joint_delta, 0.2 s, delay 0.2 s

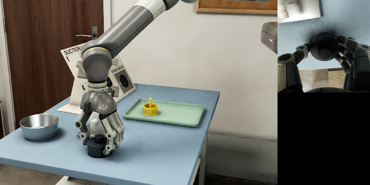R joints -13 80 23 52 -45 62 -141, 719 276 889, 0 0 -100, -93 36 0, 77, tips 0 -49 177, 30 45 181, 0 52 180, -30 46 180. Torso joints 957. Base. Camera 495 1315 1394, 9 -95 -31, -100 -9 1

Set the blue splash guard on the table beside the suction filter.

R499502499500499498502575t500457499i500573481m500536498r500577478 B500500500
